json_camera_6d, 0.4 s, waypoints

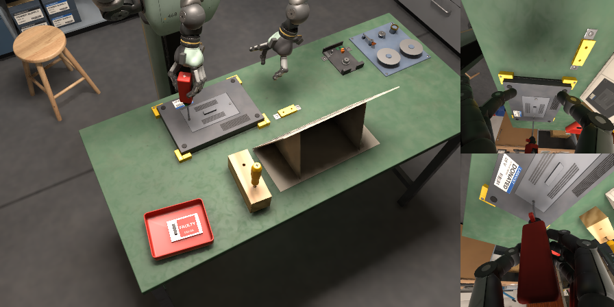R -145 -210 1295, -14 85 51, 94 28 -21, 37, tips 0 -28 144, 23 23 146, 0 27 146, -23 21 146. L 142 -306 1433, -31 63 71, 47 75 -46, 66, tips 0 42 141, 23 -103 129, 0 -41 143, -23 -103 129. Base. Camera 1183, 1 -53 -85
{"right": {"position": [-0.145, -0.210, 1.295], "rotation": [0.320, -0.450, 0.834, 0.937, 0.281, -0.208], "gripper": 0.037, "thumb": [0.000, -0.028, 0.144], "index": [0.023, 0.023, 0.146], "middle": [0.000, 0.027, 0.146], "ring": [-0.023, 0.021, 0.146]}, "left": {"position": [0.142, -0.306, 1.433], "rotation": [0.824, -0.187, 0.534, 0.471, 0.751, -0.464], "gripper": 0.066, "thumb": [0.000, 0.042, 0.141], "index": [0.023, -0.103, 0.129], "middle": [0.000, -0.041, 0.143], "ring": [-0.023, -0.103, 0.129]}, "base": [0.000, 0.000, 0.000]}

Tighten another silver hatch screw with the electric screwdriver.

{"right": {"position": [-0.146, -0.204, 1.302], "rotation": [0.317, -0.456, 0.832, 0.938, 0.282, -0.203], "gripper": 0.022, "thumb": [0.000, -0.006, 0.137], "index": [0.023, 0.013, 0.143], "middle": [0.000, 0.012, 0.142], "ring": [-0.023, 0.012, 0.143]}, "left": {"position": [0.142, -0.305, 1.433], "rotation": [0.824, -0.187, 0.534, 0.471, 0.751, -0.463], "gripper": 0.066, "thumb": [0.000, 0.043, 0.141], "index": [0.023, -0.102, 0.129], "middle": [0.000, -0.041, 0.143], "ring": [-0.023, -0.103, 0.129]}, "base": [0.000, 0.000, 0.000]}
